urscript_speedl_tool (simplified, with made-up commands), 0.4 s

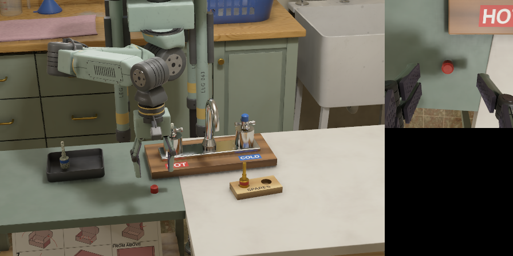R -108 766 1365, 0 100 0, 98 0 19, 70. Camera 838, -1 44 90, 100 2 0

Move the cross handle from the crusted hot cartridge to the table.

speedl(in_tool([0.102, 0.052, -0.173, 0.00, 0.00, 0.00]), a=5)
rq_move(106)
